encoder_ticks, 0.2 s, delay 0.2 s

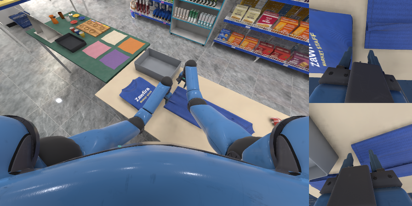R joints 3 39 56 1 -93 39, 669 -242 81, 5 2 -100, -67 -74 -5, 50. L joints -34 27 77 0 -104 -8, 509 -72 81, 0 0 -100, -67 -74 0, 50. Torso joints 704. Base. Head 0 62. Camera 96 2 810, 47 0 -88, 0 -100 0
2084,2495,2690,2064,989,2496,50,1660,2360,2922,2047,861,1954,50,704,0,0,2048,2049,2754

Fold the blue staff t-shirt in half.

2084,2495,2689,2064,990,2497,50,1661,2359,2922,2047,862,1953,50,704,0,0,2047,2050,2754
